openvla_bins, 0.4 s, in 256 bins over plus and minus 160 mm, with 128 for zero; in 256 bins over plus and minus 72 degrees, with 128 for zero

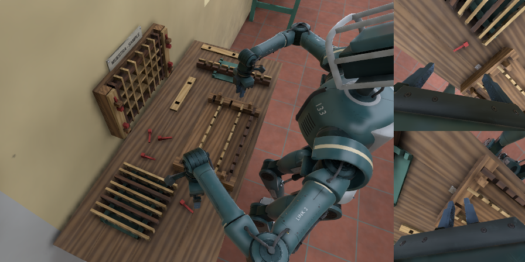R 209 -186 1274, -1 59 81, 43 73 -53, 22. L -6 205 923, -1 58 81, -12 -81 58, 110. Base. Camera 1039, 1 -59 -81

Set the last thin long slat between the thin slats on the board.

129 54 182 127 149 157 52 128 128 128 128 128 128 255 128 128 128
